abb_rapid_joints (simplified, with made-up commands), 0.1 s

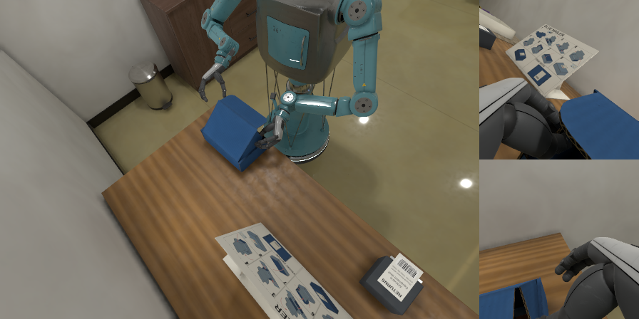R joints 22 45 -49 135 -12 -69 123, 466 -135 154, 52 61 -60, 79 -61 7, 66, tips 16 6 125, 21 88 126, 4 87 125. L joints 34 34 -75 108 132 79 -6, 517 135 100, 86 -45 -25, -47 -88 -6, 0, tips 16 -38 124, 21 -53 126, 4 -52 125. Torso joints 302. Base. Camera 886 517 960, -27 -40 -88, -64 75 -14
T_ROB_R: MoveAbsJ [22.3,44.7,-48.7,135.5,-12.4,-68.9,123.0], v10, fine, tool0;
T_ROB_R: g_MoveTo 65.8;
T_ROB_R: Set_thumb [15.6,6.4,124.6];
T_ROB_R: Set_index [20.9,87.5,125.6];
T_ROB_R: Set_middle [4.0,86.9,125.4];
T_ROB_L: MoveAbsJ [33.5,33.8,-74.9,107.9,132.3,79.4,-6.0], v10, fine, tool0;
T_ROB_L: g_MoveTo 0.0;
T_ROB_L: Set_thumb [15.7,-37.6,124.3];
T_ROB_L: Set_index [20.8,-53.1,126.4];
T_ROB_L: Set_middle [4.0,-51.5,125.2];
Set_torso [302.1];
Set_base [0.0,0.0,0.0];

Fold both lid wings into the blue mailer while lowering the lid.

T_ROB_R: MoveAbsJ [31.8,46.4,-49.0,137.1,4.4,-73.4,113.1], v400, fine, tool0;
T_ROB_R: g_MoveTo 66.4;
T_ROB_R: Set_thumb [15.1,6.0,124.9];
T_ROB_R: Set_index [20.9,87.5,125.9];
T_ROB_R: Set_middle [4.0,87.1,125.4];
T_ROB_L: MoveAbsJ [33.5,34.0,-75.0,107.8,132.6,78.7,-5.9], v30, fine, tool0;
T_ROB_L: Set_thumb [15.5,-50.9,119.8];
T_ROB_L: Set_index [19.6,-39.7,121.2];
T_ROB_L: Set_middle [4.5,-47.3,123.3];
